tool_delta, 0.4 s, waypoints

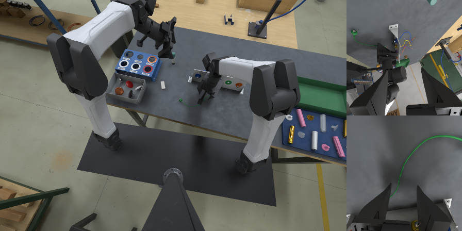R 181 656 377, 8 98 16, -82 -2 57, 57. L -4 442 499, 80 60 7, 12 -27 96, 75. Camera 680, 0 93 36, 100 0 0

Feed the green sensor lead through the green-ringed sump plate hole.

R493486504507504520493 L499500500500500500500
